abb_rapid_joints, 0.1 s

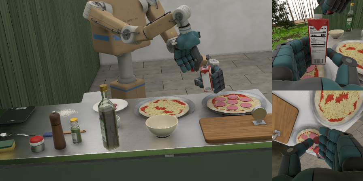R joints 67 13 51 26 -110 -150, 707 -147 248, 6 16 -99, -97 25 -2, 16, tips 0 -27 180, 43 15 184, 14 15 184, -14 15 184, -43 15 184. L joints 36 3 44 101 -52 -20, 718 -27 115, 52 -85 -7, -85 -51 -14, 41, tips 0 38 180, 43 -29 183, 14 -29 183, -14 -29 183, -43 -29 183. Torso joints 669. Camera 1755 -1454 741, -71 62 -34, 68 73 -10
T_ROB_R: MoveAbsJ [67.2,12.6,50.6,25.6,-109.6,-150.5], vmax, fine, tool0;
T_ROB_R: g_MoveTo 16.2;
T_ROB_R: Set_thumb [0.0,-27.3,180.5];
T_ROB_R: Set_index [42.7,14.7,183.6];
T_ROB_R: Set_middle [14.2,14.7,183.6];
T_ROB_R: Set_ring [-14.2,14.7,183.6];
T_ROB_R: Set_little [-42.7,14.7,183.6];
T_ROB_L: MoveAbsJ [36.3,3.2,43.9,100.5,-51.8,-20.3], vmax, fine, tool0;
T_ROB_L: g_MoveTo 41.2;
T_ROB_L: Set_thumb [0.0,37.6,179.6];
T_ROB_L: Set_index [42.7,-29.4,183.4];
T_ROB_L: Set_middle [14.2,-29.4,183.4];
T_ROB_L: Set_ring [-14.2,-29.4,183.4];
T_ROB_L: Set_little [-42.7,-29.4,183.4];
Set_torso [669.5];

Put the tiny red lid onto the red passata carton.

T_ROB_R: MoveAbsJ [70.6,7.0,50.3,22.7,-109.6,-154.5], vmax, fine, tool0;
T_ROB_R: g_MoveTo 1.4;
T_ROB_R: Set_thumb [0.0,-24.3,179.6];
T_ROB_R: Set_index [42.7,12.8,183.2];
T_ROB_R: Set_middle [14.2,12.8,183.2];
T_ROB_R: Set_ring [-14.2,12.7,183.2];
T_ROB_R: Set_little [-42.7,12.8,183.2];
T_ROB_L: MoveAbsJ [36.2,3.2,44.1,100.4,-51.8,-20.1], vmax, fine, tool0;
T_ROB_L: g_MoveTo 26.2;
T_ROB_L: Set_thumb [0.0,26.9,177.3];
T_ROB_L: Set_index [42.7,-23.7,182.0];
T_ROB_L: Set_middle [14.2,-23.7,182.0];
T_ROB_L: Set_ring [-14.2,-23.7,182.0];
T_ROB_L: Set_little [-42.7,-23.7,182.0];
